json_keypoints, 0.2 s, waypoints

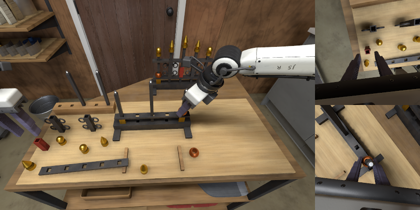R 524 -125 108, 24 24 -94, 70 -72 -1, 34. L 443 408 127, 1 1 -100, -1 -100 -1, 45. Base. Head -3 46. Camera 151 -4 531, 69 -4 -72, -5 -100 0
{"right": {"points": [495.0, -154.2, 221.0, 505.6, -105.4, 108.6, 543.1, -144.2, 108.3]}, "left": {"points": [441.9, 407.7, 246.9, 442.2, 375.5, 126.8, 442.9, 441.0, 127.1]}, "base": [0.0, 0.0, 0.000], "head": [-0.053, 0.801]}

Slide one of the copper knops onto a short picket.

{"right": {"points": [494.8, -154.3, 217.6, 517.1, -117.5, 105.1, 531.5, -132.3, 105.0]}, "left": {"points": [441.7, 407.8, 246.9, 441.9, 375.6, 126.8, 442.7, 441.1, 127.1]}, "base": [-0.2, 0.0, 0.000], "head": [-0.050, 0.801]}
